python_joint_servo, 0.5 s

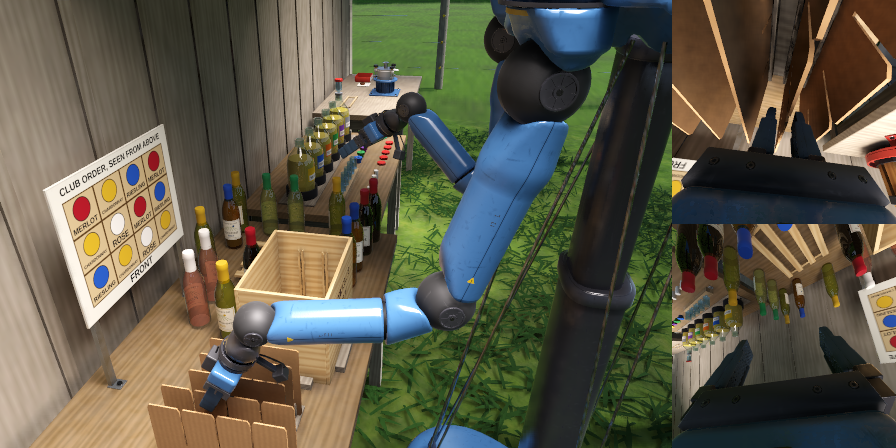R joints 26 -11 142 0 -80 0, 443 -392 454, 70 -34 -63, 44 90 0, 94. L joints 13 9 80 7 -62 -15, 589 310 187, 48 0 -88, 0 100 0, 24. Torso joints 831. Base. Camera 200 920 922, 20 -86 -47, -98 -22 -2
right.servo_j([0.451, -0.194, 2.484, -0.003, -1.396, 0.001])
right.gripper.move(0.094)
left.servo_j([0.232, 0.165, 1.395, 0.127, -1.074, -0.263])
left.gripper.move(0.024)
torso.move(0.831)
base.move(0.000, 0.000, 0.000)

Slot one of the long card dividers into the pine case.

left.servo_j([0.232, 0.164, 1.398, 0.127, -1.077, -0.262])
left.gripper.move(0.000)
